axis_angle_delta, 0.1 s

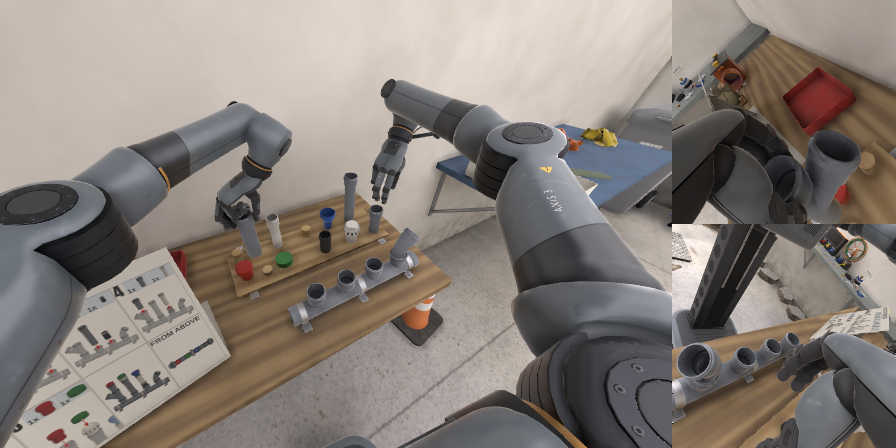R 605 -351 248, 1 2 -100, -60 80 1, 64, tips 17 7 124, 27 87 125, 6 87 125, -13 40 67. L 633 45 235, -1 0 -100, 9 -100 0, 40, tips 16 -19 123, 26 -75 125, 6 -75 124, -14 -43 56. Base. Head -19 41. Camera 130 -28 613, 71 -25 -66, -33 -94 0

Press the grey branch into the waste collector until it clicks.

right position: 2.5 0.5 0.4; rotation: 0.00 0.00 -1.00 13.7; gripper: 6.4; thumb: 0.0 0.0 0.0; index: 0.0 -0.1 0.0; ring: 0.0 0.0 0.0
left position: -2.9 -2.2 1.0; rotation: 0.00 0.00 1.00 14.5; gripper: 2.5; thumb: 0.6 -4.5 -1.8; index: -0.2 2.5 -0.7; middle: 0.0 2.3 -0.9; ring: 0.0 0.0 0.0
base: 0.0 0.0 0.0
